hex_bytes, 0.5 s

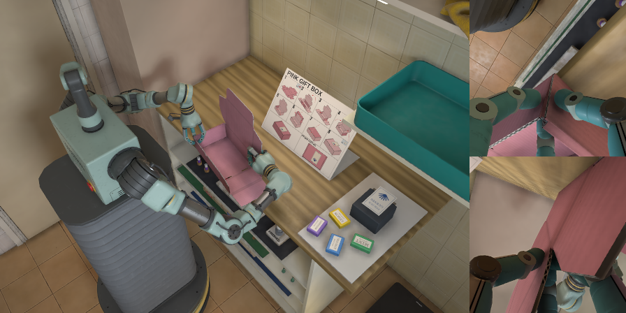R 6 1299 1150, -46 20 86, -88 -14 -44, 0, tips 0 -11 146, 5 2 145, -5 3 147. L -234 1336 1259, 11 98 -17, -28 20 94, 17, tips 0 16 146, 14 -8 146, -13 -10 146. Base. Camera 2191, -4 76 65, 100 5 0

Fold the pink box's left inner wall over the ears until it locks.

8108387FD800800800D5D8008008008008008008008008007DB80A7E5800800800E75800800800800800800800800800800800800
